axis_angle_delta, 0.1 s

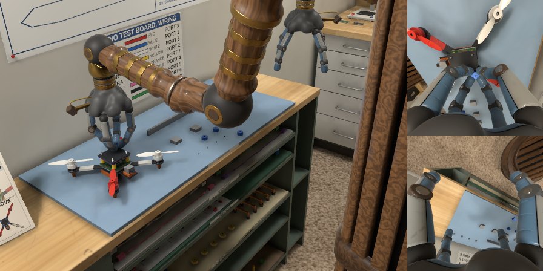R 602 -354 1061, 0 0 -100, 0 100 0, 195, tips 0 -110 179, 109 0 179, 0 109 179, -109 0 179. L 638 354 954, -1 0 -100, 61 79 -1, 15, tips 0 17 179, 16 -2 179, -2 -17 179, -18 2 179. Base. Camera -449 736 1598, 73 -47 -49, -55 -83 -3

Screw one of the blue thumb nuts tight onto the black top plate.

right position: 0.0 0.0 0.0; rotation: -0.53 -0.85 0.00 0.1
left position: 0.0 0.1 0.0; rotation: -0.01 -0.02 -1.00 20.2; gripper: 0.0; thumb: 0.0 -0.5 -0.2; index: -0.7 0.2 -0.4; middle: 0.3 0.7 -0.3; ring: 0.7 -0.2 -0.3
base: 0.0 0.0 0.0
